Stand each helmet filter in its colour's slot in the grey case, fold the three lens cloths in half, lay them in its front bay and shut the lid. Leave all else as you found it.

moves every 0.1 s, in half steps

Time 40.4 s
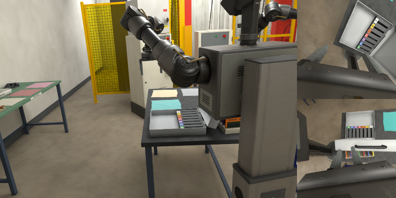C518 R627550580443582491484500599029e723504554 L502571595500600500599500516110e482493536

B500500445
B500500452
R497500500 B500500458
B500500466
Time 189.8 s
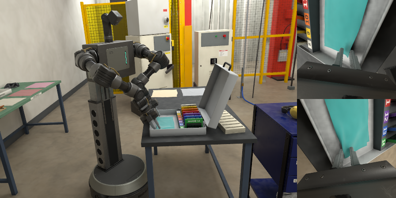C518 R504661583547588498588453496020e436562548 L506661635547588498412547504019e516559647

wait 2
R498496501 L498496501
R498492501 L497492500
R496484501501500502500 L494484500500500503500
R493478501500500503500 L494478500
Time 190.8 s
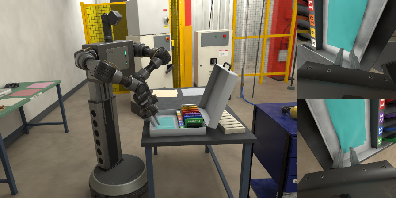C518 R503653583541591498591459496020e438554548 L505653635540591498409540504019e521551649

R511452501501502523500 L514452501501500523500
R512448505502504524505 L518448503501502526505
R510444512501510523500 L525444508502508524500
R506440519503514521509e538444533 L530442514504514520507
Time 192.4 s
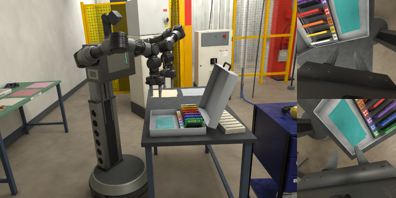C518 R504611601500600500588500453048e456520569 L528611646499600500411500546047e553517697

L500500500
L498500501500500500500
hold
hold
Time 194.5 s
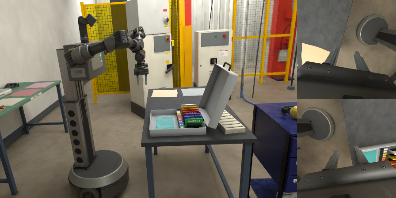C518 R479610682501600500600499502048e454520629 L478610734500600499400500498050e478517788

B492499509
R506504492 L506502492 B505499509
B518500521
B530500537
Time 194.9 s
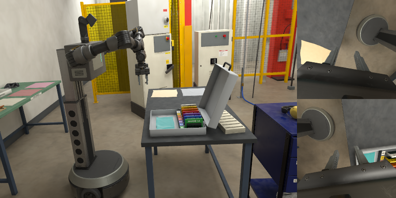C518 R484610685501600500600499506048e458520632 L481610736500600500400500494050e476517791

L506504508 B542501550
R506502508 B551502561
L504502505 B558503570
B561504573
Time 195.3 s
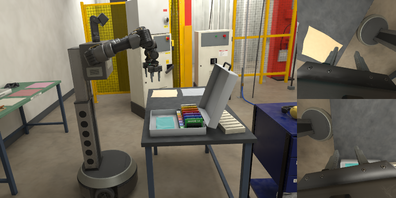C518 R510611707500600500597500524048e491520648 L498611757500600500403500476050e483517808

R500500503 B563505575
B562504573
B559504567
B551503560
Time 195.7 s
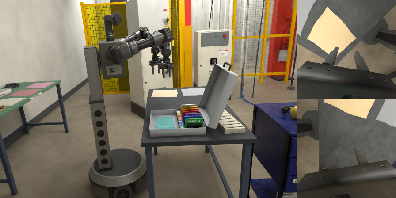C518 R535611737500600500590500544048e528520676 L512611783500600500410500456050e486517831

R497498497 B542503550
B532502536
R492496494 L493496495 B520501521
hold
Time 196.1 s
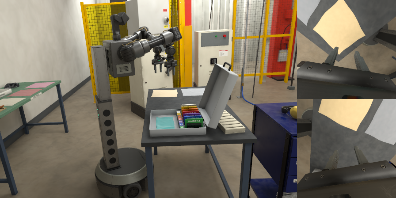C518 R544611753500600500585500552048e546520694 L517611797500600499415500448050e486517843

R496498493
R496496493 L496496493
hold
hold
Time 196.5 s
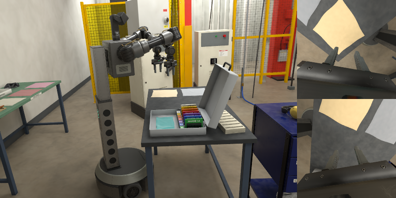C518 R543611751500600500586500552048e546520694 L516611795500600500415500448050e487517843

hold
hold
hold
R494506502500504500500 L501506504500504500500
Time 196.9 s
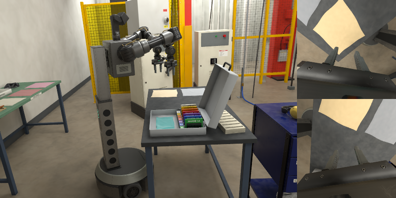C518 R543611751500600500586500551048e546520694 L516611795500600500414500448050e487517843

R491518511500510500500 L507518515500510500500
R485534523500518500500 L515534530500518500500
R479546531500524500500 L521546540500524500497
R473556536500530500500 L525556547500530500500
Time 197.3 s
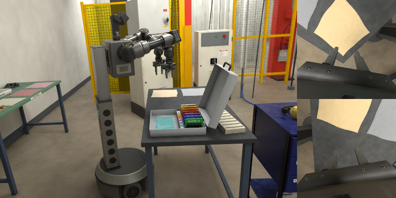C518 R540618756500600500592500539048e546526698 L520618801500600500408500461050e487521845

R469560537500532500500 L527560550500532500500
R467562538500534500500 L528562552502534499500
R469562537500534500497 L528562552500534497500
R470564539500534500500 L528562552500536497500e502532506
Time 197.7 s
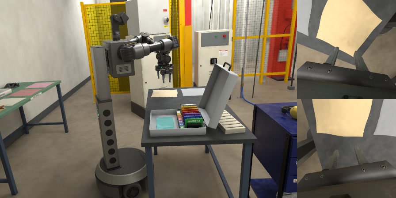C518 R533631764500600500599500516048e543537708 L525631812500600500401500484047e487530848

R470564539502534499500 L528562552500534500500
R470562539502532499500 L527562550500532500497
R472562535500530500500 L525564545502530499500e504550505
R478564527500524500500 L518566537502524499500e502558506
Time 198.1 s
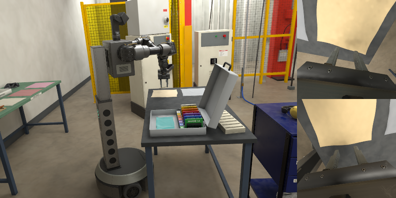C518 R527644771500600500600500494045e539548716 L531644822500600500400500506044e488538848

R484566519500516500500 L512566524500516497500e503556503
R492566509502508499500 L506566513499508498500e503552497
R497566503 L503564503500504500500
R502558499 L500558500
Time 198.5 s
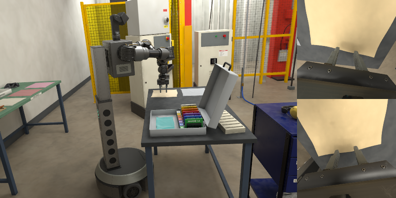C518 R526656773500600500599500489045e536559720 L532656824500600500401500511044e489549847

R502546499e491526505 L502546499502500499500
R500534500 L500534500
R497524500500500500500 L500524500
R500516500 L499516498
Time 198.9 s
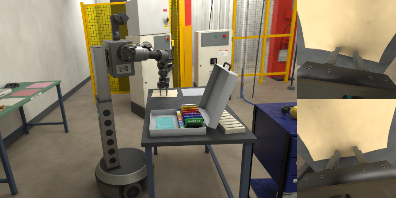C518 R526664773500600500599500489045e534563721 L532664824500600500401500511044e490554846

R500514500 L499514498
R500510500 L502508499
R500506500 L500506500
R500504500
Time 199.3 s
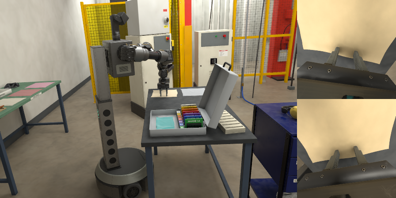C518 R526665773500600500599500489045e533565721 L532665824500600500401500511044e490556845

hold
hold
R500504500500500500495 L500504500500500500496
hold
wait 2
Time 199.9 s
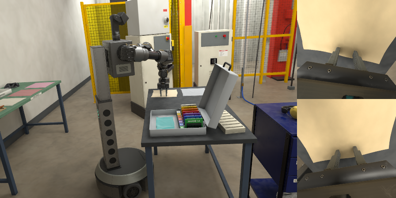C518 R526665773500600500599500489041e533565721 L532665824500600501401500511041e490556846

hold
hold
R502504499500500500496 L500504500498500501495
hold
L500504500500500500500
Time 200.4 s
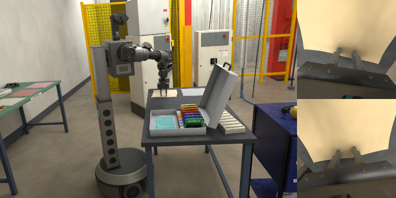C518 R526665773500600500599500489037e533565721 L532665824500600500401500511036e490556846

hold
R502504499500500500495 L500504500500500500496
hold
hold
hold
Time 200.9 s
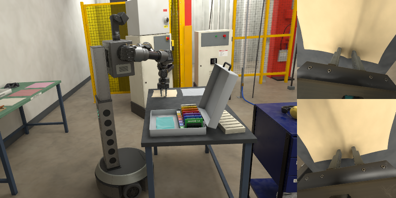C518 R526665773500600500599500489033e533565721 L532665824500600500401500511033e490556846

R502504499500500500496 L500504500500500500496
hold
hold
hold
R502504499500500500495 L500504500498500501495
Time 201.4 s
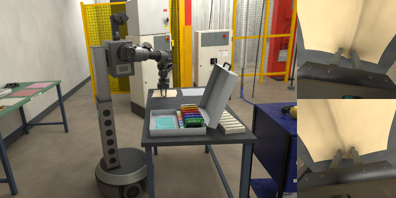C518 R526665773500600500599500489025e534565721 L532665824500600501401500511025e490556846

hold
hold
L500504500500500500500
R502504499500500500495 L500504500500500500496
hold
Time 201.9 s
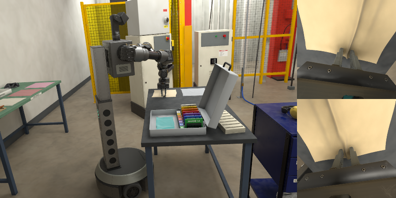C518 R526665773500600500599500489020e534565721 L532665824500600500401500512021e490556846

hold
hold
R502504499500500500496 L500502500500500500495
hold
hold
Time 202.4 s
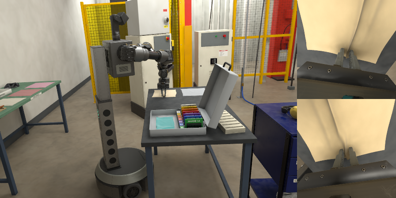C518 R526665773500600501599500489017e534565721 L532665824500600500401500512016e490556846

hold
R502504499500500500495 L500502500500500500496
hold
hold
hold
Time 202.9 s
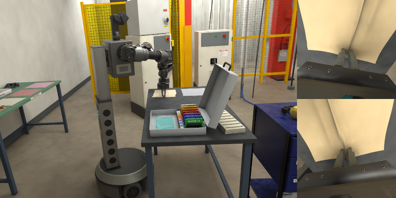C518 R526665773500600501599500489012e534565721 L532665824501600500401500512012e490556846

R500502500499500498497 L500502500500500500497
R500502500499500498497 L500502500500500500506
R502502499500500500500
L503502500500500500490
